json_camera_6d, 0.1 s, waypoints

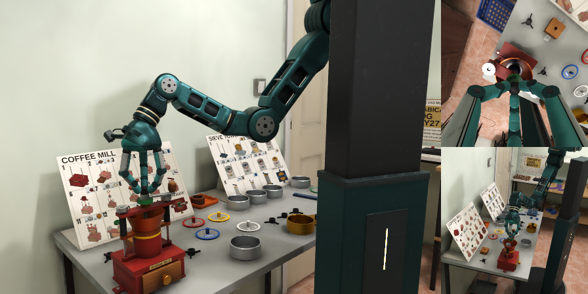R -184 95 834, 1 98 18, 75 -13 65, 17, tips 0 -17 152, 15 9 152, -14 8 153. Base. Camera 481, -2 -98 -18
{"arm": {"position": [-0.184, 0.095, 0.834], "rotation": [-0.663, -0.125, 0.738, 0.748, -0.128, 0.651], "gripper": 0.017, "thumb": [0.000, -0.017, 0.152], "index": [0.015, 0.009, 0.152], "middle": [-0.014, 0.008, 0.153]}, "base": [0.000, 0.000, 0.000]}

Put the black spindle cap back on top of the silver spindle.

{"arm": {"position": [-0.183, 0.072, 0.830], "rotation": [-0.663, -0.125, 0.738, 0.749, -0.132, 0.650], "gripper": 0.024, "thumb": [0.000, -0.023, 0.151], "index": [0.019, 0.011, 0.152], "middle": [-0.020, 0.011, 0.152]}, "base": [0.000, 0.000, -0.001]}
